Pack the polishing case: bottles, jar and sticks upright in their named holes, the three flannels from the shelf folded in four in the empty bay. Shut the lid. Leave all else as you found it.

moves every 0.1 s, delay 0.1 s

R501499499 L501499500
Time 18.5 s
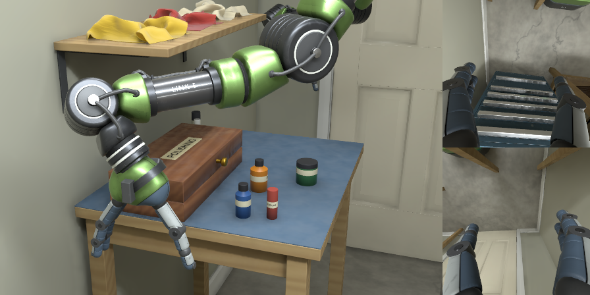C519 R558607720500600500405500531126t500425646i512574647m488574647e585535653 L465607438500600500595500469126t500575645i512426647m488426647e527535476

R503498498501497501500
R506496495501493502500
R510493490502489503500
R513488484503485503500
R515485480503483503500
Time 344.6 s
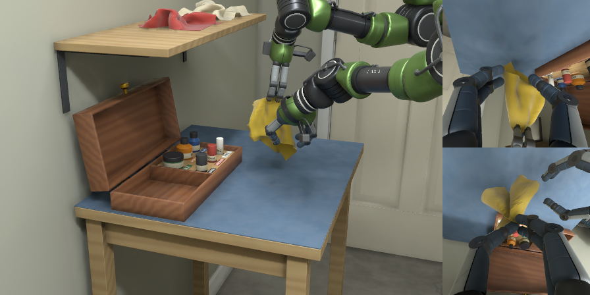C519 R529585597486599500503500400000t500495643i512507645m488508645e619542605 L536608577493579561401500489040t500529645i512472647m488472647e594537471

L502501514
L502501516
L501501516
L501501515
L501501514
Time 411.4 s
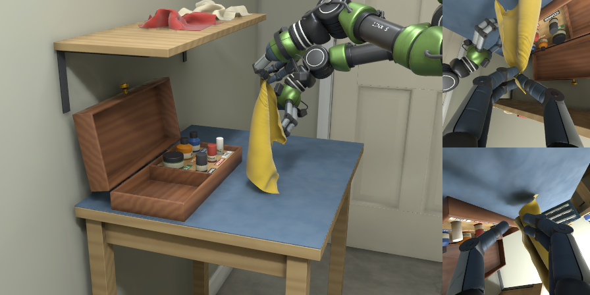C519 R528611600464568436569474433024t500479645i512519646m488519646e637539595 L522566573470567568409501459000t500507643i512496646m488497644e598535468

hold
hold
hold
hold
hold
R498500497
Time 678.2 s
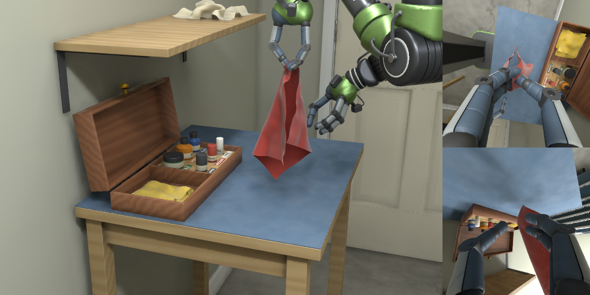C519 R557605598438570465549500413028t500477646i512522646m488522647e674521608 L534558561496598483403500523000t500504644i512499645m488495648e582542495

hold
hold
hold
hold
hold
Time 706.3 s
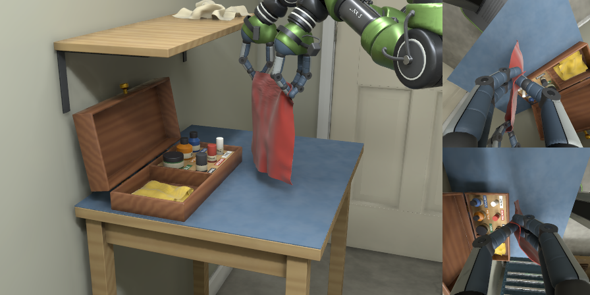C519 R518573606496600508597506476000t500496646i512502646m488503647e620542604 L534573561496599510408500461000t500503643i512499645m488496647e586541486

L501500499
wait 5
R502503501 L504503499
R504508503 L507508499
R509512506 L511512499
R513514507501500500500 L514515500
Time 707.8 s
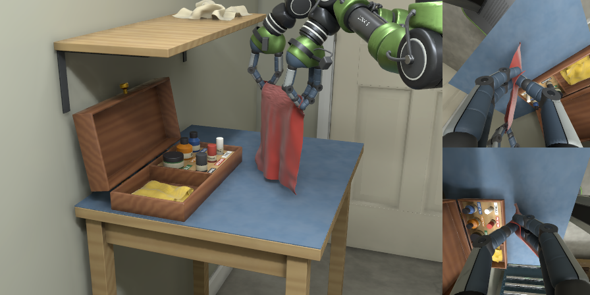C519 R525582610496599510597506475000t500496646i512502646m488504647e630540604 L542581562496599511408501461000t500503643i512499645m488496648e585540481

R519513506502501501500 L520513505
R519514506 L520514505502500501500
R519514506502501501500 L519514505502500500500
R518515507 L518515505502500500500
R518516506501502501500 L518516505502500500500
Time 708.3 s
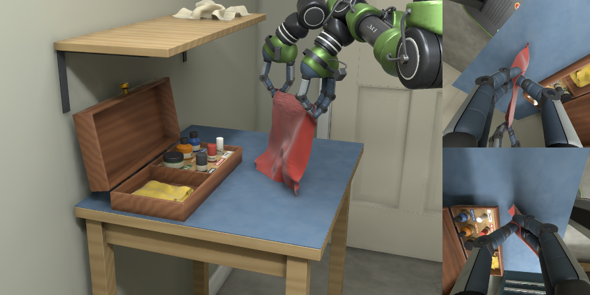C519 R533588612495599512596508474000t500496645i512502646m488504647e640538605 L550587565495599514408500461000t500503643i512499645m488496648e583540479

R517516506501502501500 L518516505
R517516506 L518517504502500500500
R516516506502501500500 L517516504502500500500
R516517506 L517517504502500501500
R517517506502501501500 L517516504502500501500
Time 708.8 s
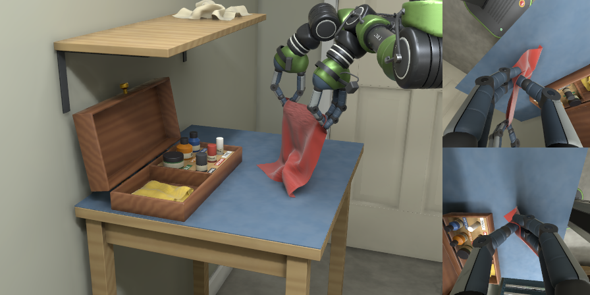C519 R540595615495599513596509472000t500496645i512502646m488504647e647536604 L558594568494598516408501461000t500502643i512499645m488496648e581540479

R517517506 L517517504
R517516506501502501500 L517517504502500500500
R516516506 L517516505502500500500
R516516506501502501500 L518516505502501500500
R517516506502501501500 L518516505502501500500
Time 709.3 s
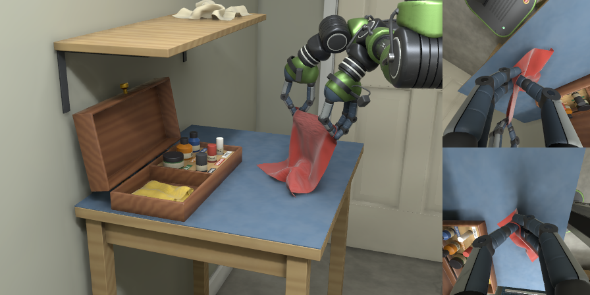C519 R548602618494599515595510471000t500496645i512502646m488504647e653534603 L565602570493598519408501461000t500502643i512499646m488496648e579540481

R517515506502501501500 L518515505502500501500
R518515506502502501500 L518514505502500501500
R519514507502502501500 L519514505502500501500
R519513507502502501500 L519513505502500500500
R518511507502502501500 L519511505502500500500
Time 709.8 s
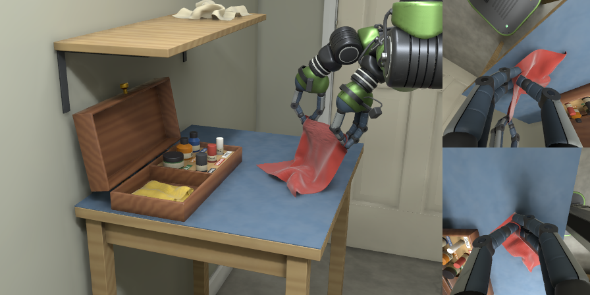C519 R555609620493598517594512469000t500496645i512502646m488504647e659531602 L572608573492597522408501462000t500502643i512499646m488496647e577541484

R516510506502502501500 L518510504502500500500
R514508505 L515508503
R510506504 L511506502501500500500
R506504503501501500500 L507503501
hold
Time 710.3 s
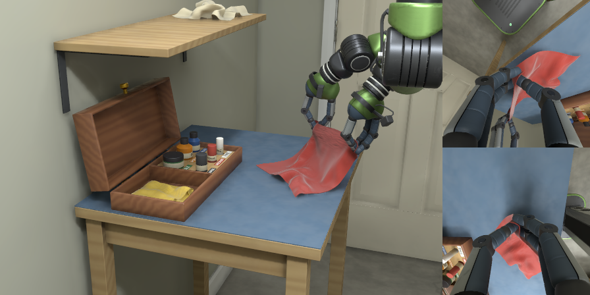C519 R562612622492598519594514468000t500496645i512502646m488504647e662529600 L579612575491597524408501461000t500502643i512499646m488496647e577541487

hold
hold
hold
R495499499501499500500 L496500498
R491499497501498500500 L492500496
R485499495501496499500 L486500495
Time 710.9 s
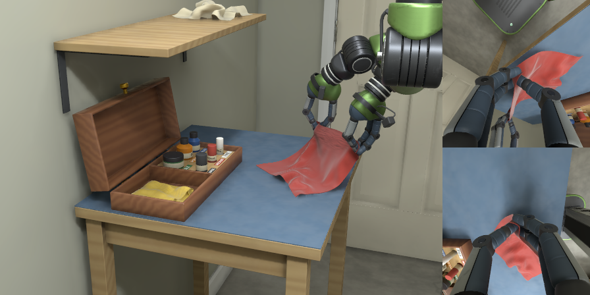C519 R562613622492598520594514468000t500496645i512502646m488504647e662529601 L579612575491597524408501461000t500502643i512499646m488496647e577541487

R482500493501495499500 L482499494
R479501492500495499500 L480500493
R479501492501494498500 L479501493
R480502492501495498500 L479503493501500500500
R481504492501494498500 L479503494501500499500
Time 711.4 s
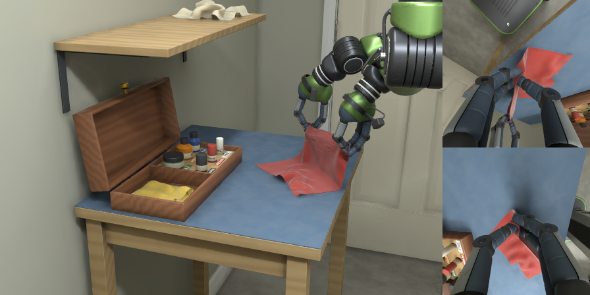C519 R554613619493598520596512475000t500496645i512502646m488504647e655533604 L571613573492597524408502462000t500502643i512499646m488496647e578540483

R481505492501495498500 L480505494
R481506492501495497500 L481506493501501499500
R481507492501495497500 L481508493502501498500
R482509493501495497500 L481508493
R482510494502496497500 L482509494502500498500
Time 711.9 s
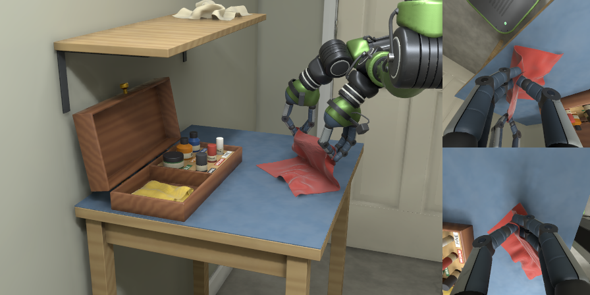C519 R546616616495598521598509483000t500496645i512502646m488504647e647536605 L562615570494596526407505462000t500502643i512499646m488496647e580540479

R482510494502496496500 L482510494502500498500
R483510494502496496500 L483510494502500498500
R483510494502496496500 L483510494502501498500
R483511494502496496500 L483511494502501497500
R483511493502496496500 L483511493501501497500
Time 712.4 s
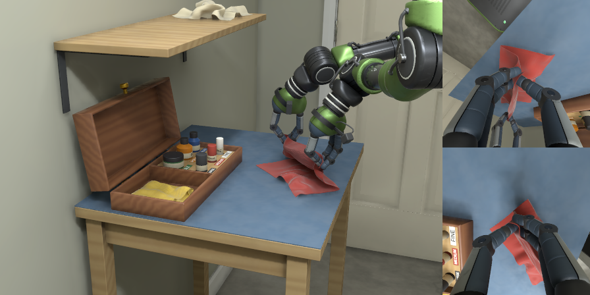C519 R538620614499597524599503489000t500496645i512502646m488504647e636539606 L555620568498596528407509463000t500502643i512499646m488496647e584539477

R484512494502495495500 L483512493501501497500
R485512494502495495500 L484512494502501497500
R485513495502495495500 L484513494502500496500
R484513494502495494500 L484513495502500496500
R484513494502495494500 L484513495502501496500
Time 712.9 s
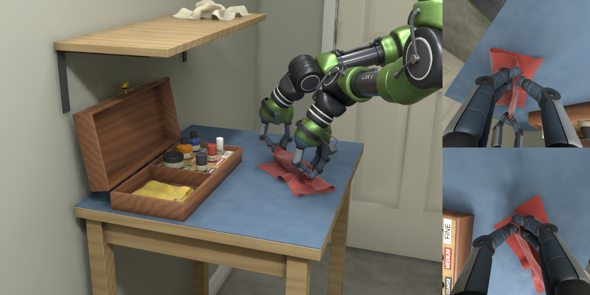C519 R531626611505596527600496496000t500496645i512502646m488504647e625541605 L547625565504595530408515464000t500502643i512499646m488496647e588539478

R484512494502496494500 L484513495502501496500
R486512495502496493500 L486511495502501495500
R487510495501496493500 L487510495502501495500
R489508496501497494500 L489508495502501496500
R491505497501498496500 L491506496502501497500
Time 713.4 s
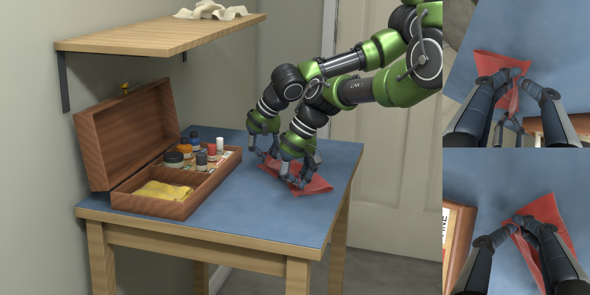C519 R524631609513594530599486502000t500496645i512502646m488504647e612542603 L541631563512594533409523467000t500503643i512499645m488496647e590540482

R495503498 L495503498
R499501499500499499500
hold
hold
hold
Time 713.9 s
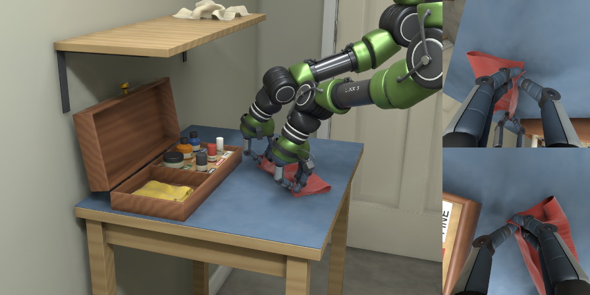C519 R523632608515594531598483504000t500496645i512502646m488504647e610542603 L539632562514593534409525467000t500503643i512499645m488496647e590540483

R501500497 L501500497
R502500495 L502500495
R502499494 L502500493
R502499494 L503500493
R502499495
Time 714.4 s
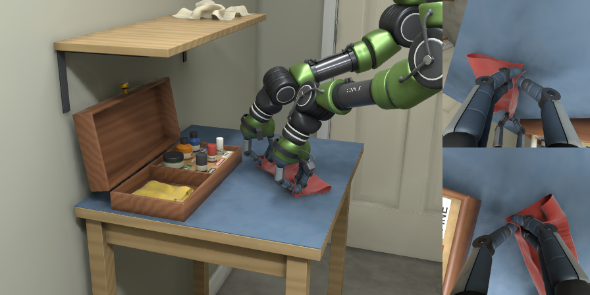C519 R523632607515594531598483504000t500496646i512502646m488504647e610542603 L539632560514593534409525467000t500503643i512499645m488496647e591540482

L502500497500500499500
R501500499
hold
hold
hold
Rt500525484i500482490m500480488 L501499500t500479487i500516491m500521488
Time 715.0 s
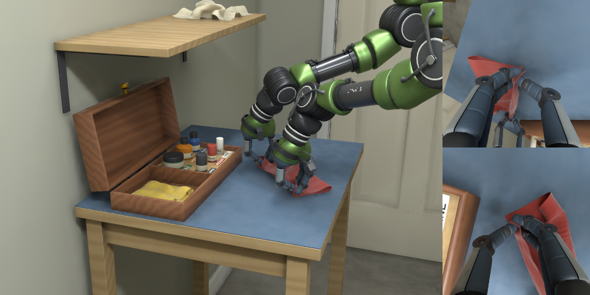C519 R523632606515594531599483504000t500496645i512502646m488504647e610542603 L539632560514593534409526467000t500503643i512499645m488496647e592540482

Rt500510493i500495496m500493495 Lt500494495i500503496m500507494
Rt500493499i500510500m500508499 Lt500511501i500487500m500491498
Rt500486500i500515501m500513500 Lt500518502i500484501m500486499
Rt500485501i500515501m500514500 Lt500520504i500480503m500484501
Rt500490501 Lt500514503i500486502m500489501
Rt500497500i500503500m500503500 Lt500504501i500495501m500496501
Lt500499500
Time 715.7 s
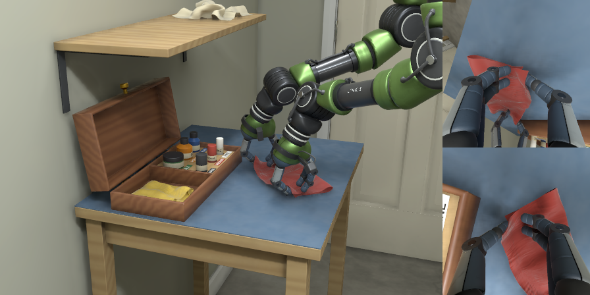C519 R523632606515594531598483504020t500481645i512518646m488518646e610542603 L539632560515593534409526467025t500522646i512480647m488480647e592540482

Rt500501500 Lm500501500
Li500501500
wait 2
R499498499 L497499499
R496497498 L494497498
R492495497 L490496496
R490493496499501501500 L487494495500500501500
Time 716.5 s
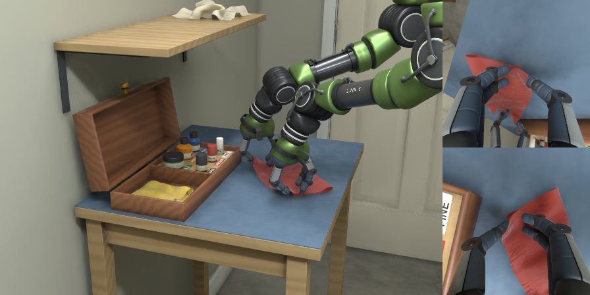C519 R522632605515594531599483504018t500482645i512517646m488517646e609542603 L538631559515593534409526467023t500520646i512480647m488481647e592540482

R490492496498502502500 L485494495
R492491496496502503500 L485494495499500502500
R495490497495503504500 L485494495499500503500
R497489498494503504500 L486494494499500504500
R499488499494504504500 L488491494500499505500
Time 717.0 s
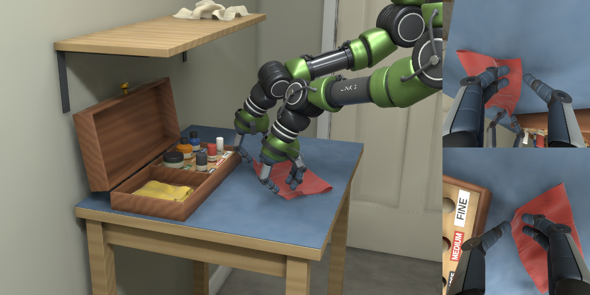C519 R518628604512596525599487501018t500482645i512517646m488517646e609542603 L531629557512593534408523467023t500520646i512481647m488481647e593540484

R501487499494504504500 L492488494501498505500
R503486498494504503500 L497485495502497505500
R504485498494503502500 L500483496503496505500
R504485499493503502500 L502482497504496504500
R503485499493503502500 L503482496504496504500
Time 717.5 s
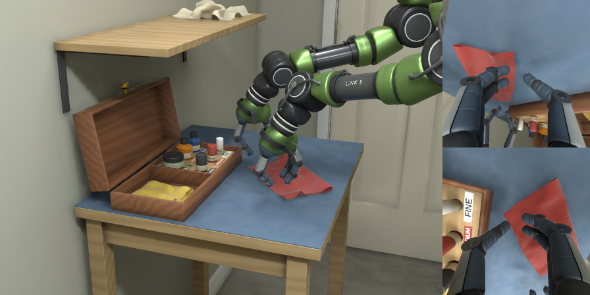C519 R519622603509598515600491497018t500482645i512517646m488517646e614542603 L528623555504593537408518464023t500520646i512481647m488481647e597538480

R503486499494503502500 L503483497504497504500
R503487499495503502500 L503485497504497504500
R503489500496503502500 L503487498503498503500
R502491499496502501500 L503490498502498502500
R502495500
